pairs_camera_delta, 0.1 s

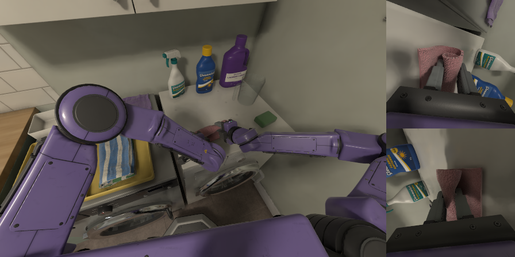R 126 -10 681, -34 -25 91, 23 91 34, 22. L -12 42 641, -35 -25 90, -23 -91 -34, 30. Base. Head -8 52. Camera 564, 0 -61 -79

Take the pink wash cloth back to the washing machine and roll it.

R: position x=+0 y=+0 z=+0 grip=-1 | L: position x=-2 y=-3 z=-2 rotation rx=-0.1 ry=+0.0 rz=+0.0 grip=+10 | base forward=+0 left=+0 turn_left=+0.0
